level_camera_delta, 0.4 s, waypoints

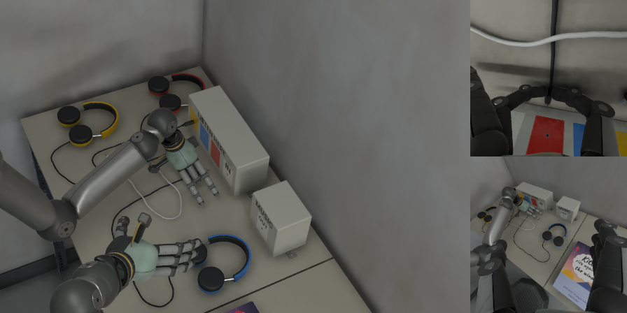R -76 1116 747, 36 54 76, 90 2 -44, 126, tips 0 -75 145, 23 74 147, 0 74 147, -23 74 147. L -16 1522 1231, 37 93 3, -42 14 89, 3, tips 0 12 127, 23 -101 130, 0 -9 131, -23 -102 129. Base. Camera 2374, 5 76 65, 100 -6 0

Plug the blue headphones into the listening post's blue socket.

R500500500 L500499499499500500497t500489495i500508507m500518488r500508506 B500500500
